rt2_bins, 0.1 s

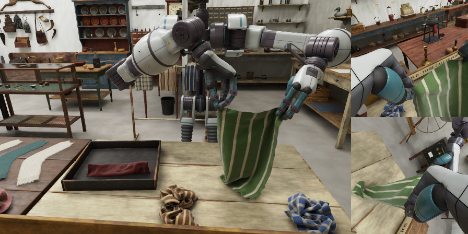R 748 70 1161, 37 0 -93, -25 96 -10, 0, tips 19 50 153, 26 63 155, 6 58 153. L 753 271 1138, 0 -40 -92, -98 18 -8, 0, tips 20 -49 154, 31 -62 154, 6 -61 155. Base. Camera 1499 11 1402, -93 -11 -36, -11 99 -2

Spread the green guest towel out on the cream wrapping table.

0 132 127 132 128 128 128 255 128 128 128 128 128 128 128 128 128 132 128 135 132 127 128 255 128 128 128 128 128 128 128 128 128 128 128 128
